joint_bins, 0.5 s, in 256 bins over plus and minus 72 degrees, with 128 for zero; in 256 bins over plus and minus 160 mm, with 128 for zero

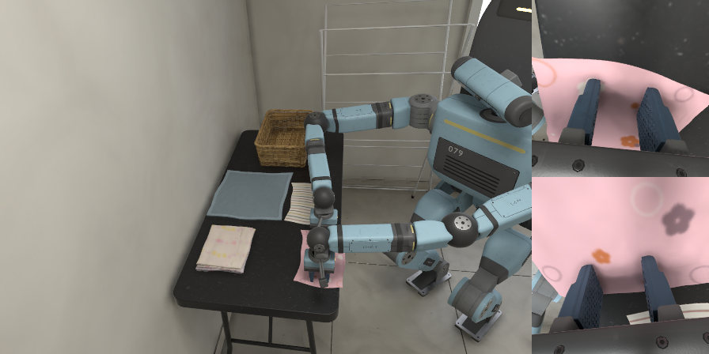R joints 84 41 -96 96 -95 81 11, 616 -231 755, 0 0 -100, 70 -71 0, 40. L joints 78 -16 -76 26 69 -87 -95, 755 -95 753, 0 0 -100, 70 -71 0, 38. Torso joints 115. Camera 1287 515 1783, -41 -69 -60, -82 57 -9

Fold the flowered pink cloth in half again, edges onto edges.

128 128 128 128 127 127 128 83 128 126 128 124 128 128 126 77 128
